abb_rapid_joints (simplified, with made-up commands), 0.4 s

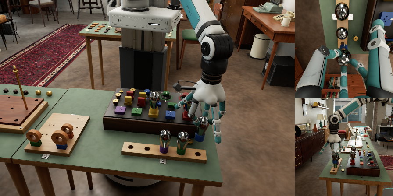R joints -38 66 56 0 57 -99, 614 437 169, 0 0 -100, -73 68 0, 35, tips 0 -25 145, 101 -33 139, 15 21 146, -15 21 146, -100 -32 139. Torso joints 812. Base. Camera 1265 424 633, -82 -23 -53, -29 96 3
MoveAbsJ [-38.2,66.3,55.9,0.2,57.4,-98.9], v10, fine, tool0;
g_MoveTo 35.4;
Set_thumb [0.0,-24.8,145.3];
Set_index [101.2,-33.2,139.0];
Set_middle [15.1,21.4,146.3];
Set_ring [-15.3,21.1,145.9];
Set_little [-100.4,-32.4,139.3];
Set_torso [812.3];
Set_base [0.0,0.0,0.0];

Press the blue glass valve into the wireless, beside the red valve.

MoveAbsJ [-37.7,58.3,66.0,0.0,55.2,-78.7], v150, fine, tool0;
g_MoveTo 21.0;
Set_thumb [0.0,2.3,128.5];
Set_index [99.8,-32.3,140.2];
Set_middle [-0.2,-1.1,130.8];
Set_ring [0.1,0.6,131.4];
Set_little [-93.5,-30.2,143.8];
